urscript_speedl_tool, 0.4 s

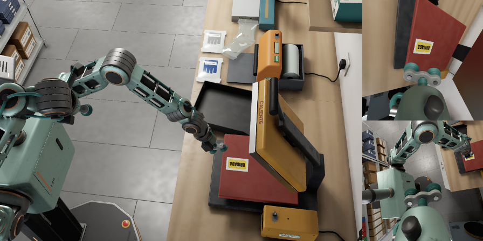R -322 788 618, -4 87 50, 99 11 -12, 40. L 69 1284 781, 49 86 -10, 85 -50 -13, 40. Camera 1518, -5 81 58, 100 6 0

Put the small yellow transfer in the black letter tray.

speedl(in_tool([0.000, 0.000, 0.000, 0.00, 0.00, 0.00]), a=5) # right
rq_move(0) # right
speedl(in_tool([0.035, -0.050, 0.174, 0.52, 0.02, 0.00]), a=5) # left
rq_move(0) # left
